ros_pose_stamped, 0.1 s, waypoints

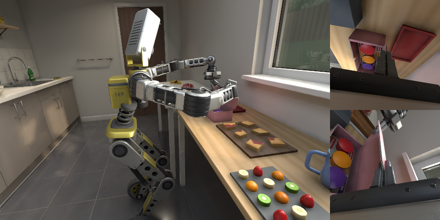R 545 -84 190, 40 91 -14, 33 0 94, 2. L 573 149 146, -1 -34 -94, 100 -1 0, 2. Base. Camera 59 -967 405, 12 94 -33, 99 -15 -5
right_pose: {position: {x: 0.5451, y: -0.0837, z: 0.1902}, orientation: {x: 0.268, y: 0.707, z: 0.654, w: 0.034}}
right_gripper: {position: 0.0020}
left_pose: {position: {x: 0.5732, y: 0.1493, z: 0.1465}, orientation: {x: 0.700, y: 0.693, z: -0.125, w: 0.121}}
left_gripper: {position: 0.0017}
base: {forward: 0.0000, left: 0.0000, turn_left: 0.000}

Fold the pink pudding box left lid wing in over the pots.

right_pose: {position: {x: 0.5479, y: -0.0839, z: 0.1963}, orientation: {x: 0.343, y: 0.705, z: 0.619, w: -0.050}}
right_gripper: {position: 0.0260}
left_pose: {position: {x: 0.5727, y: 0.1486, z: 0.1466}, orientation: {x: 0.701, y: 0.693, z: -0.120, w: 0.119}}
left_gripper: {position: 0.0001}
base: {forward: -0.0004, left: 0.0000, turn_left: 0.000}
